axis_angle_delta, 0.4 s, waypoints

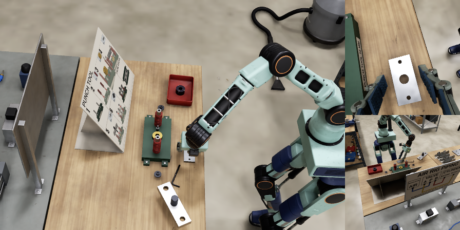R 549 53 937, -1 -42 -91, -100 2 0, 62. Base. Camera 739 1086 2410, -6 -63 -77, -100 0 8

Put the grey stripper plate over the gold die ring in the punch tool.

position: 0.0 0.0 -1.1; rotation: 0.58 -0.78 0.24 0.1
